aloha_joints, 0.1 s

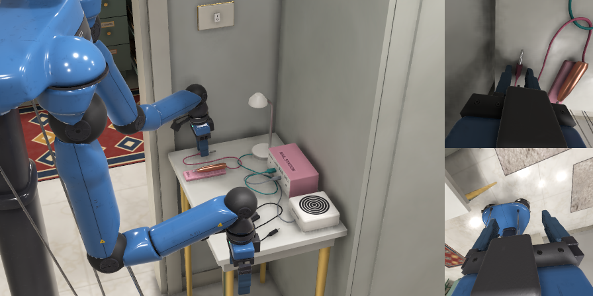R joints 0 -2 116 0 -114 1, 409 -213 875, 0 0 -100, 0 -100 0, 94. L joints 43 17 68 3 -80 -37, 430 526 741, 9 1 -100, 12 -99 0, 31. Torso joints 705. Base. Camera 165 -1335 2037, 15 81 -57, 98 -18 0
[0.751, 0.289, 1.186, 0.053, -1.402, -0.637, 0.33, -0.009, -0.040, 2.023, 0.001, -1.983, 0.009, 1.00, 0.705, 0.000, 0.000, 0.000]

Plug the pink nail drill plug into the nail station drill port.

[0.751, 0.292, 1.158, 0.053, -1.376, -0.639, 0.33, -0.008, -0.040, 2.023, 0.001, -1.983, 0.009, 1.00, 0.705, 0.000, 0.000, 0.000]
